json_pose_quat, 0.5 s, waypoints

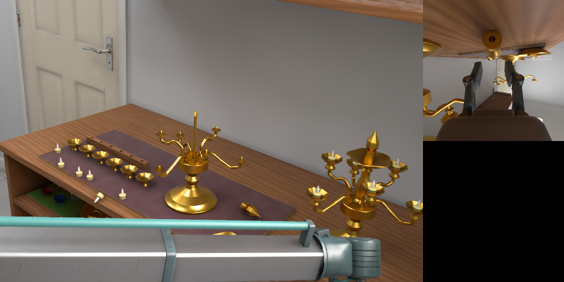R 901 -389 61, 36 79 -50, -91 41 0, 44. Base. Camera 54 -784 721, 72 56 -41, 64 -77 7
{"arm": {"position": [0.901, -0.389, 0.061], "rotation": [0.420, -0.469, 0.729, 0.270], "gripper": 0.044}, "base": [0.000, 0.000, 0.000]}

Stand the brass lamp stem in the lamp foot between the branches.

{"arm": {"position": [0.902, -0.388, 0.020], "rotation": [0.416, -0.471, 0.731, 0.266]}, "base": [0.000, 0.001, 0.000]}
